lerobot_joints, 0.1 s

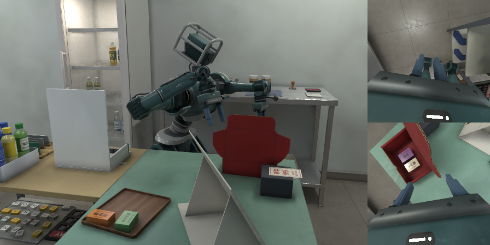R joints 93 82 -60 128 92 -102 46, 376 -348 219, 40 -6 -92, -4 -100 4, 82. L joints 83 55 -74 132 84 -98 75, 361 188 88, 15 0 -99, 0 -100 0, 25. Torso joints 286. Base. Camera 1017 -1452 559, -57 78 -26, 81 59 -1
{"right_j1.pos": 93.1, "right_j2.pos": 81.8, "right_j3.pos": -60.0, "right_j4.pos": 127.6, "right_j5.pos": 91.5, "right_j6.pos": -101.9, "right_j7.pos": 46.3, "right_grip.pos": 75, "left_j1.pos": 82.5, "left_j2.pos": 54.9, "left_j3.pos": -74.5, "left_j4.pos": 132.1, "left_j5.pos": 84.5, "left_j6.pos": -97.6, "left_j7.pos": 75.4, "left_grip.pos": 23, "t1.pos": 286.0, "forward.pos": 0.0, "left.pos": 0.0, "turn_left.pos": 0.0}

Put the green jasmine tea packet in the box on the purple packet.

{"right_j1.pos": 90.2, "right_j2.pos": 93.5, "right_j3.pos": -59.7, "right_j4.pos": 125.6, "right_j5.pos": 87.9, "right_j6.pos": -98.9, "right_j7.pos": 42.3, "right_grip.pos": 75, "left_j1.pos": 82.5, "left_j2.pos": 54.8, "left_j3.pos": -74.5, "left_j4.pos": 132.1, "left_j5.pos": 84.5, "left_j6.pos": -97.6, "left_j7.pos": 75.4, "left_grip.pos": 23, "t1.pos": 286.0, "forward.pos": 0.0, "left.pos": 0.0, "turn_left.pos": 0.0}
